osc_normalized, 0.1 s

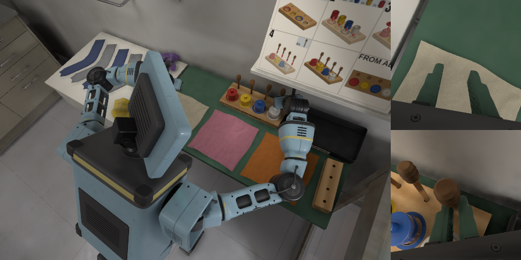R 745 -297 890, 61 42 -67, 56 -83 0, 9. L 565 184 898, 42 9 -90, 21 -98 0, 34. Base. Camera 22 -441 1813, 35 38 -85, 54 -83 -15

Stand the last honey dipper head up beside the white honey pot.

[0.000, 0.000, -0.012, 0.000, 0.000, 0.000, 0.90, 0.000, 0.000, 0.000, 0.000, 0.000, 0.000, 0.37, 0.000, 0.000, 0.000]
